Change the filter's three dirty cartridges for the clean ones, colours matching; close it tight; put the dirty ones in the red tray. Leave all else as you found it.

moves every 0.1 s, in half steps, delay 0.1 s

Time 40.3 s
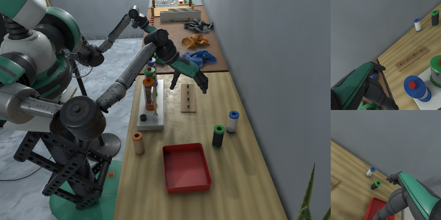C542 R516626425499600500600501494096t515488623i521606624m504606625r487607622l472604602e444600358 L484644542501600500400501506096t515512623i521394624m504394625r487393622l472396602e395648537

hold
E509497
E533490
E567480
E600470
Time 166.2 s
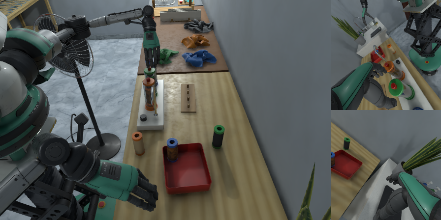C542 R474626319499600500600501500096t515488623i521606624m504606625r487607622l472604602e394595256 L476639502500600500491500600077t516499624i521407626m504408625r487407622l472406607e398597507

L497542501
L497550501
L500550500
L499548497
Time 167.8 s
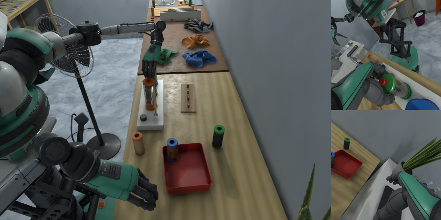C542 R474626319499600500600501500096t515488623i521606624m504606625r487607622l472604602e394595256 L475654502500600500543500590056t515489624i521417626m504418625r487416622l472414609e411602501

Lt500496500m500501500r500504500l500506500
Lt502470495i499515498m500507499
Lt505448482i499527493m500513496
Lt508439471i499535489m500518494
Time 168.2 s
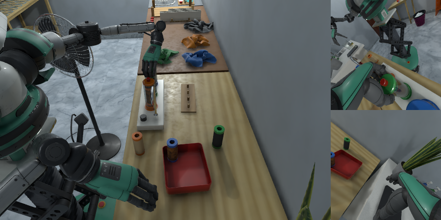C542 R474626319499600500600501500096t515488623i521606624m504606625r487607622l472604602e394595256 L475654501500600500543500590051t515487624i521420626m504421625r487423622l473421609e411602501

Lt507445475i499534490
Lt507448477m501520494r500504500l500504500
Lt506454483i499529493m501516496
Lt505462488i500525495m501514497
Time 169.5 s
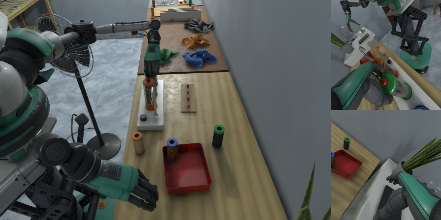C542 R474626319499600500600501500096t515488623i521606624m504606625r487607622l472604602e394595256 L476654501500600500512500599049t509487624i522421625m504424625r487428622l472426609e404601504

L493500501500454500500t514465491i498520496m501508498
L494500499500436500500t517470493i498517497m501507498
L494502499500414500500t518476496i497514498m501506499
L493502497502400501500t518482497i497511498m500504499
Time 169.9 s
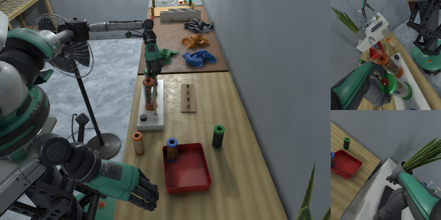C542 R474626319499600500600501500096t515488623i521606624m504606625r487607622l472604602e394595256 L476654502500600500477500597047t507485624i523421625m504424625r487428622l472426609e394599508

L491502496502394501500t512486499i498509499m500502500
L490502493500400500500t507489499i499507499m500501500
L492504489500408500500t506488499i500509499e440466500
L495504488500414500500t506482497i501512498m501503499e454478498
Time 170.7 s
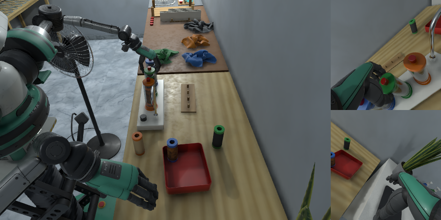C542 R473626319499600500600501500096t515488623i521606624m504606625r487607622l472604602e394595256 L475654503500600500400500493048t513485624i520420625m503424625r487428622l472426609e369585510

L504502487500416500500t509473494i500519497
L506502487502406501500t509474494i500518497
L508502488503396499500t509476495i500516498m501507498
L510502489503392499500t508477496i501515498m500506499
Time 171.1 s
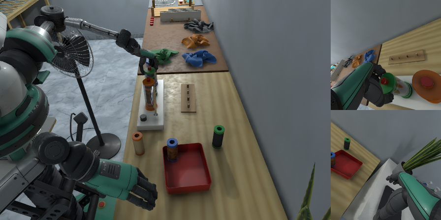C542 R473626319500600500600500500096t515488623i521606624m504606625r487607622l472604602e394595256 L474654503499600500419499441048t513485624i519420625m503424625r487428622l472426609e374588510

L511502492503392499500t503478496i501514498m501505499
L511502492503392499500
L512500495502396501500t505479497i501513499e595550473
L511500496502414501500t509480497
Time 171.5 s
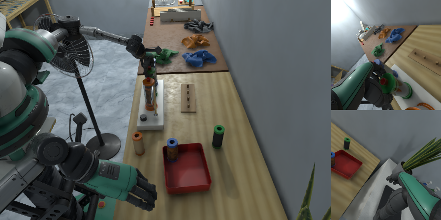C542 R473626319500600500600500500096t515488623i521606624m504606625r487607622l472604602e394595256 L474654502500600500494500400048t508485624i520420625m504423625r487428622l472426609e396602507

L510500498502434501500t511479497i500514498m500508498
L510502498500444500500e549492482
L509502500500452500500t507485499i500510499m500505499e542464487
L510500503501470498500t501497500i500503500m501501500e526468493
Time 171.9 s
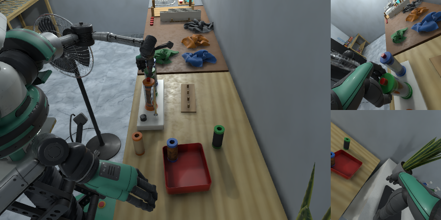C542 R473626319500600500600500500096t515488623i521606624m504606625r487607622l472604602e394595256 L474654501499600499537500407048t509484624i520419625m503423625r487428622l472426609e404603504

L510500503503488499500t499501500i501500500m501499500r500499500l500499500
L508500502500496500500t500502500i500499500m501499500r500498500l500498500
Lt501502500i500498500m500498500r500497500l500497500
L504500500t501502500i500498500m500498500r500497500l500497500
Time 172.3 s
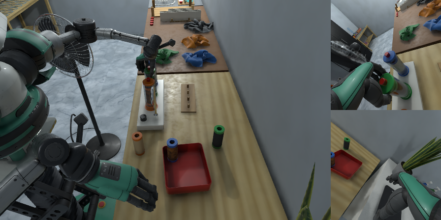C542 R473626319499600500600501500096t515488623i521606624m504606625r487607622l472604602e394595256 L475654501500600500550500413053t507487624i520418625m503420626r487427622l472425609e407599503

Lt503507500i501494500m500494500r500491500l500491500
Lt505508500i501492500m501491499r500486500l500486499
Lt505506500i501494500
Lt504503501i500499500m501497500
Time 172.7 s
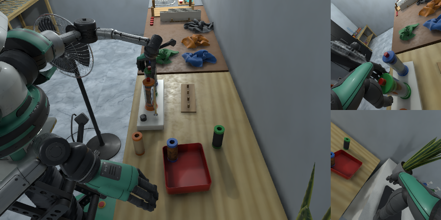C542 R474626319499600500600501500096t515488623i521606624m504606625r487607622l472604602e394595256 L475654501500600500550500413064t510492624i521412625m503414626r487418622l472416609e407599503

L499500502500502500500t503501501i500502500m500501500l500498500
L499500502500512500500
L497500501500528500500
L498500499500560500500t501499500
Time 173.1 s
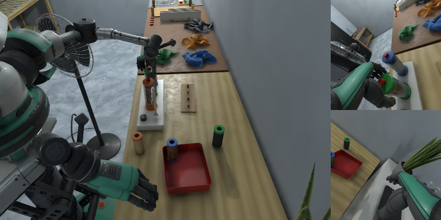C542 R474626319499600500600501500096t515488623i521606624m504606625r487607622l472604602e394595256 L475654502500600500547500412069t514495625i521411625m504411625r487411622l472409608e407599503

L498500499500592500500
L498500499500608500500
L498500499498610499500
L498500499497610501500
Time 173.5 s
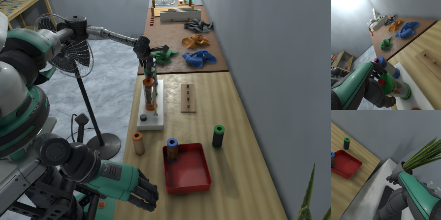C542 R474626319499600500600501500096t515488623i521606624m504606625r487607622l472604602e394595256 L475655502500600500490500401068t515495625i521411625m504412625r487411622l472409609e394597508

L498498499498612499500
L498500499498612499500
L500500500498608499500
L499500502498598499500
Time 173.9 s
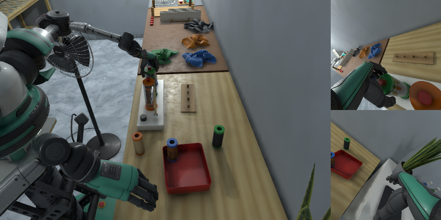C542 R474626319499600500600501500096t515488623i521606624m504606625r487607622l472604602e394595256 L475655501499600500421499439068t515495625i521411625m504412625r487411622l472409609e375592510

L501498503496588498500e474498499
L501498503496582498500
L502498501496582498500
L501498503498582499500
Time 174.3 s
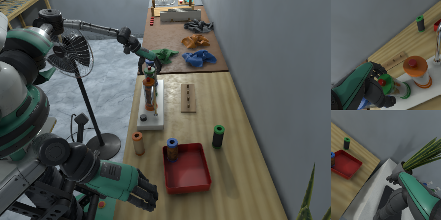C542 R474626319499600500600501500096t515488623i521606624m504606625r487607622l472604602e394595256 L475655501499600500400499502068t515495625i521411625m504412625r487411622l472409609e369590510

L502498501498586499500
L502498501498594499500
L503498499498602499500
L501498498498608499500
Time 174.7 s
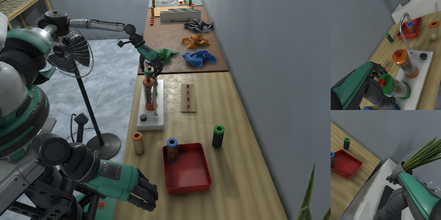C542 R473626319499600500600501500096t515488623i521606624m504606625r487607622l472604602e394595256 L475654502500600500426500568068t515495625i521411625m504412625r487411622l472409609e380594510

L500500500500610500500t500496500i500505500m500505500r500504500l500506501
L500500500499612502500e611514474
L500500500499612502500t500496500i500505500m500505500r500504500l500505500
L502496501502612501500t500496500i500505500m500505500r500505500l500504500
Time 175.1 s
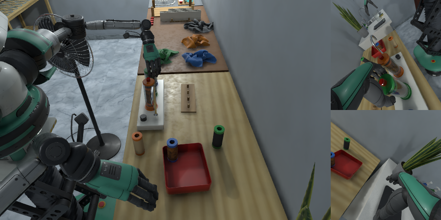C542 R474626319499600500600501500096t515488623i521606624m504606625r487607622l472604602e394595256 L475655502500600500487501599062t515492625i521415625m504415625r487414622l472414610e396596507

L500500500501590503500t500496500i500505500
L500498500501548503500t500496500i500503500m500503500r500504500l500502500
Lt500494500i500503500m500501500r500505500l500504500
Lt501476496i500513498m500505499
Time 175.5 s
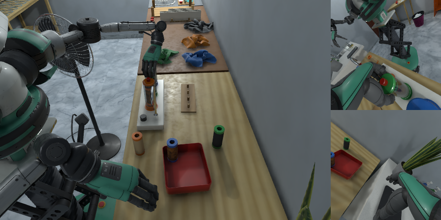C542 R474626319499600500600501500096t515488623i521606624m504606625r487607622l472604602e394596256 L475654501500600499547501588055t515489625i521419626m504420625r487419622l472418610e412598501

Lt503456487i500524495m500511497
Lt507440472i499535490m501517495
L498500499502480501500t508443474
L496500498502436501500t508445475i499536490m501519495r500504500l500504500
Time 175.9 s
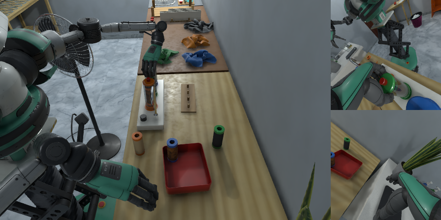C542 R474626319499600500600501500096t515488623i521606624m504606625r487607622l472604602e394595256 L475654502500600500547500588049t514484624i521419625m504421625r487423622l472421609e412598500

L496500498501402498500t507451480i500532492m501518496r500505500l500505500
L496502498501388498500t506457485i500527494m501514497
L497502496500384500500t505464490i499523496m501511498
L497502496500384500500t505473493i498518497m500509498
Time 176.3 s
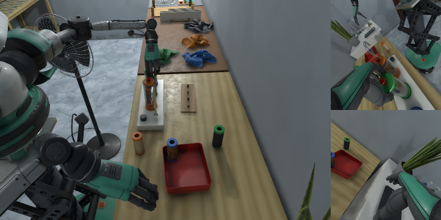C542 R474626319499600500600501500096t515488623i521606624m504606625r487607622l472604602e394595256 L475654502500600500489500599049t513484624i523420625m504421625r487427622l472426609e397597507

L498504495500388500500t505481496i498514498m500507499
L498504495501394498500t504489499i498509499m500505500
L497504496502402501500t504490499i499508499m500504500e429484504
L497504496502410501500t504485499i499510500
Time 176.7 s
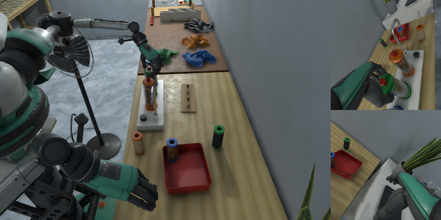C542 R473626319499600500600501500096t515488623i521606624m504606625r487607622l472604602e394595256 L475654502500600500416500554051t514487624i521420625m504422625r487428622l472426609e374592510

L498504495500414500500t505476496i499514498m501506499
L498504495500416500500t506464491i499520497m501509498
L498504495500416500500t506458487i500524495m501512497
L501504494502416501500t506460488i500523495
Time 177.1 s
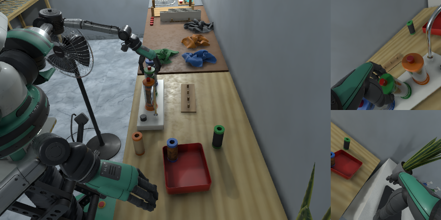C542 R473626319499600500600501500096t515488623i521606624m504606625r487607622l472604602e394596256 L475654502499600500400499503050t514487624i520420625m503422625r487428622l472426609e369590510

L501504494502408501500t506462489
L503502495503396499500t506465491i499522496m501511498
L504502495501388498500t506470493i499519497m501509498
L504502495501386498500t505475495i499516498m501508499
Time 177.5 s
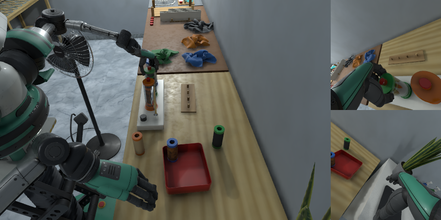C542 R473626319499600500600501500096t515488623i521606624m504606625r487607622l472604602e394596256 L475654502499600500420500440049t514486624i521420625m504422625r487428622l472426609e374591510

L504502497502386501500t505480497i499513498m501507499e601528489
L505502498502386501500t505483498i499512499m500506499
L505502498502386501500t504484498i499511499
L505502498502384501500t505480497i499513499
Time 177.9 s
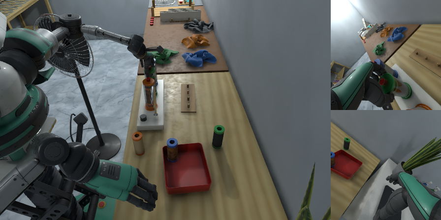C542 R473626319499600500600501500096t515488623i521606624m504606625r487607622l472604602e394595256 L474654502500600499500499400051t515487624i521420625m503422625r487428622l472426609e398598507

L505502498502408501500t502490499i500506499m501503499e572510471
L504502500502452501500t500500501i501500500m501500500
Lt500501500i500499500m501499500r500499500l500499500
Lt501502500i500499500m500499500r500498500l500498500
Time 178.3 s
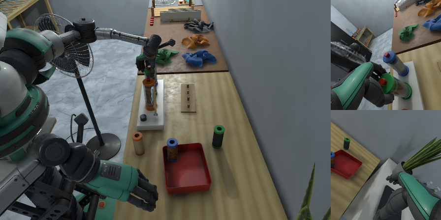C542 R474626319499600500600501500096t515488623i521606624m504606625r487607622l472604602e394595256 L475654501499600500550500414053t513488625i521419625m503420625r487428622l472426609e407599503

Lt501502500i500498500m500498500r500497500l500497500
Lt501503500i500498500m500498500r500496500l500496500
Lt501508500i500492500m500492500r500488500l500487500
Lt501506500i500494500m501492500r500486500l500487499
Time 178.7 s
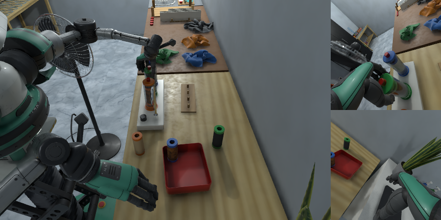C542 R474626319499600500600501500096t515488623i521606624m504606625r487607622l472604602e394595256 L475654502500600500550500414058t514491625i521416626m503418625r487424622l472422610e407599503

L500500500500504500500i500497500m501495500
L500500500500540500500t500501500r500495499l501497499
L500500500498584499500t500499500
L498500499498608499500
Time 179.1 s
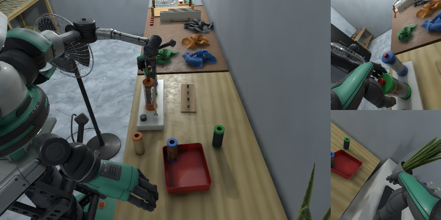C542 R474626319499600500600501500096t515488623i521606624m504606625r487607622l472604602e394595256 L475654502499600500540500408069t515496625i521412626m504411625r487411622l473413610e405599504

L496500500498614499500
L496500498500614500500
L498498499498614499500
L501500498498614499500
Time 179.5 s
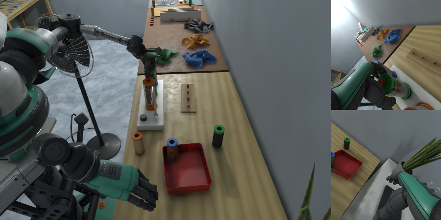C542 R473626319499600500600501500096t515488623i521606624m504606625r487607622l472604602e394595256 L475655501499600500452500412068t515495625i521412626m504411625r487411621l473409609e381593510

L500500500498614499500e419482503
L498500499498604499500
L500498500496592498500
L499498502496584498500
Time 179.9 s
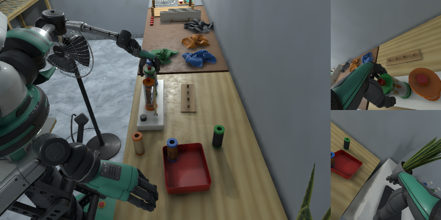C542 R473626319499600500600501500096t515488623i521606624m504606625r487607622l472604602e394595256 L475655501499600501404499471068t515495625i521412626m504411625r487411621l473409609e369590510

L501498503496582498500
L502498501498582499500
L504498502498584499500
L502498501498590499500
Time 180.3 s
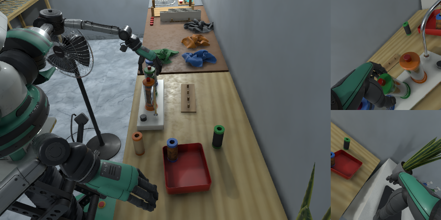C542 R474626319499600500600501500096t515488623i521606624m504606625r487607622l472604602e394595256 L475654501499600501405499531068t515495625i521412626m504411625r487411621l473409609e372591510

L502498501498598499500
L503498499498606499500
L501498498498612499500t500497500i500502500m500503500r500504500l500503501
L500500500497614501500t500496500i500504500m500505500r500505500l500505501e611516478
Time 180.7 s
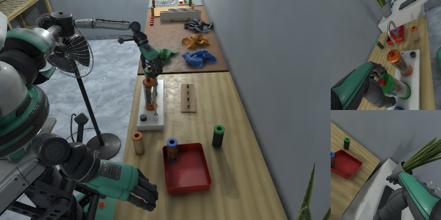C542 R473626319499600500600501500096t515488623i521606624m504606625r487607622l472604602e394595256 L475654502500600500441500581068t515495625i521412626m504411625r487411621l473409609e383594510

L500500500499614502500t500496500i500504500m500505500r500505500
L502496501500614500500t500496500i500504500m500505500r500505500l500503500
L500500500501604503500t500496500i500504500m500505500r500505500l500503499
L500498500501564503500t500496500i500504500
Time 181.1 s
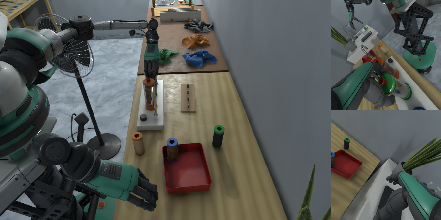C542 R474626319499600500600501500096t515488623i521606624m504606625r487607622l472604602e394595256 L475654502501600499520501598059t515491625i521416626m504417625r487417621l473415610e405597504

L500498500502524501500t500496500i500503500l500502500
Lt500487498i500506499m500503499r500504500l500505500
L497500501502500501500t502469493i499516497m500508498
L497500501t505449481i499528493m500514496
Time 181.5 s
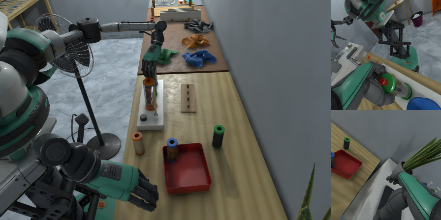C542 R474626319499600500600501500096t515488623i521606624m504606625r487607622l472604602e394595256 L475654501501600499547500588052t515487624i521419626m504421625r487421621l473418609e412598501

L498500499502490501500t507442473i499534491m500517495
L498500499502450501500t507446476i500532492m500516496
L496500498502408501500t506448478i500533491m501519495r500505500l500504500e420490537
L496502498501388498500t505455484i500528494m501516497
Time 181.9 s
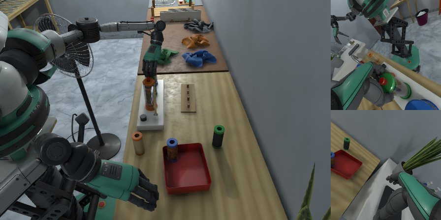C542 R474626319499600500600501500096t515488623i521606624m504606625r487607622l472604602e394595256 L475654502500600500533500594048t514484624i521419625m504421625r487423621l473422609e409598502

L496502498501386498500t505463489i499524496m500513498
L497502496500384500500t506470492i498519497m500511498
L498504495500386500500t506479496i498514498m500509498
L498504495500394500500t505487498i499510499m500506499
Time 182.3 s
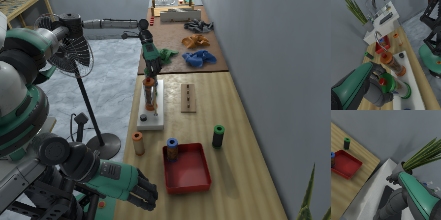C542 R473626319499600500600501500096t515488623i521606624m504606625r487607622l472604602e394595256 L475654502500600500454500589049t513485624i522420625m504421625r487428621l473426609e387595509

L497504496500400500500t504490500i500507500m500504500
L497504496502406501500t504490499
L497504496502412501500t504483498i500510499m500505499
L498504495500418500500t505473495i499515498m500509499
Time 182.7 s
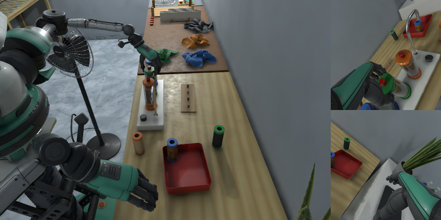C542 R473626319499600500600501500096t515488623i521606624m504606625r487607622l472604602e394595256 L475654502499600500404499528051t514487624i521420626m504422625r487428621l473426609e370590510

L500504496501418498500t506461489i499522496m500512497
L500504496502418501500t507460488i499523495
L500504496502414501500t507461489
L503504495500404500500t506464490i500522496
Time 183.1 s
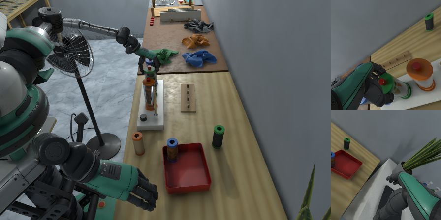C542 R473626319499600500600501500096t515488623i521606624m504606625r487607622l472604602e394595256 L475654502499600500403499477049t514485624i521420625m503422625r487428621l473426609e369589510

L504504495501392498500t505468492i500519497m501511498
L504502497503386499500t504473494i500517498m501509498
L504502497502384501500t504477496i499514498m501508499
L505504498502384501500t504481497i499512499m500507499e604530484
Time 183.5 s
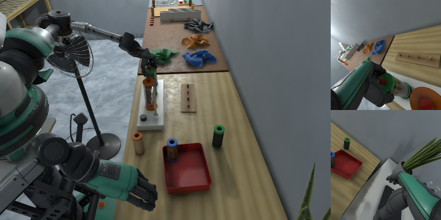C542 R473626319500600500600500500096t515488623i521606624m504606625r487607622l472604602e394595256 L474654502500600499444500417049t515485624i521420625m504422625r487428621l473426609e381593510

L505502498502386501500t504483498i499511499m500506499
L505502498504386502500t504484498
L504502500502396501500t503487498i500508499m501505499e583514467
L503502499502434501500t501496500i500502500m500501500
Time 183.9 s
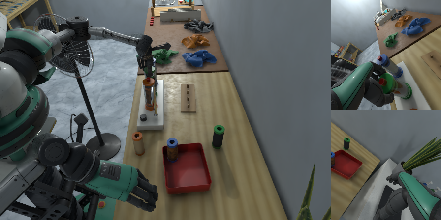C542 R473626319499600500600501500096t515488623i521606624m504606625r487607622l472604602e394595256 L475654502500600500533500406050t514486624i520420626m503422625r487428621l473426609e405599504

L503502499503474499500t500501500i500499500m500499500r500499500l500499500
Lt501501500i500499500m500499500r500498500l500498500
L502502501t501502500i500498500m500499500r500497500l500497500
Lt501502500i500498500m500498500r500497500l500497500
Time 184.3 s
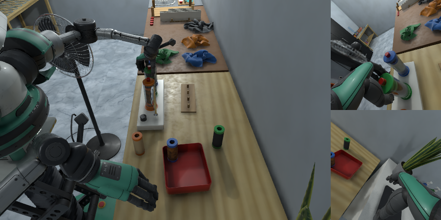C542 R473626319499600500600501500096t515488623i521606624m504606625r487607622l472604602e394595256 L475654501500600500551500414054t513488624i520418626m503420626r487427621l473425609e407599503

Lt501507500i500494500m500494500r500492500l500492500
Lt501508500i500493500m501490500r500486500l500487500
Lt500506500i500496500m501494500
L500500500500520500500t500502500
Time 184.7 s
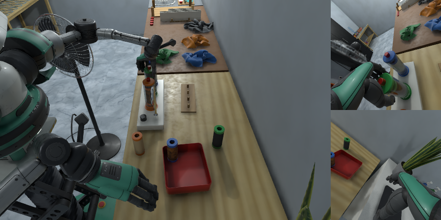C542 R474626319499600500600501500096t515488623i521606624m504606625r487607622l472604602e394595256 L475654502500600500551500414065t515493624i520412626m503414626r487419622l472416610e407599503

L500500500497564501500l500498500
L500500500497598501500t500499500r500499500
L497498501498612499500i501501500
L498498499498614499500
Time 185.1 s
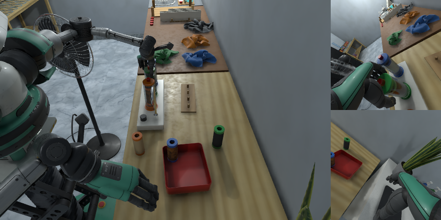C542 R474626319499600500600501500096t515488623i521606624m504606625r487607622l472604602e394595256 L475655502499600499513500401069t515495624i520411626m504411626r487412621l473410609e399598506

L498500499498614499500
L498500499498614499500
L498498499498614499500e410482507
L500498500498608499500
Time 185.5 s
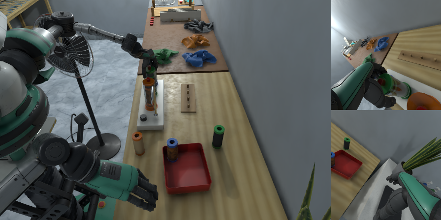C542 R474626319499600500600501500096t515488623i521606624m504606625r487607622l472604602e394595256 L475655501499600500436499423068t515495624i521412626m504411626r487411621l473411609e379593510

L500500500496596498500
L500500500496588498500
L502498501496584498500
L501498503498582499500
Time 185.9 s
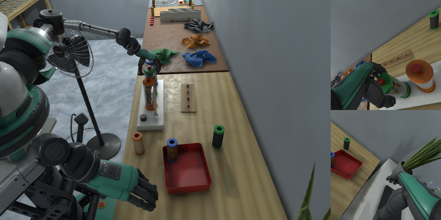C542 R474626319499600500600501500096t515488623i521606624m504606625r487607622l472604602e394596256 L475655501498600500401498486068t515495624i521412626m504411626r487411621l473411609e369591510

L501498503498580499500
L502498501496586498500
L502498501496592498500
L503498499498598499500
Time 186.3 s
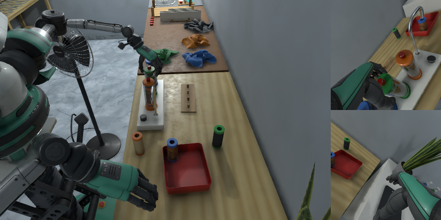C542 R474626319499600500600501500096t515488623i521606624m504606625r487607622l472604602e394596256 L475654502499600500410499544068t515495624i521412626m504411626r487411621l473411609e373592510

L501500498498606499500
L503498499498612499500t500495500i500504500m500505500r500505500l500503500e603512485
L502498501500614500500l500503500
L502496501500616500500t500495500i500504500m500505500r500505500l500502500
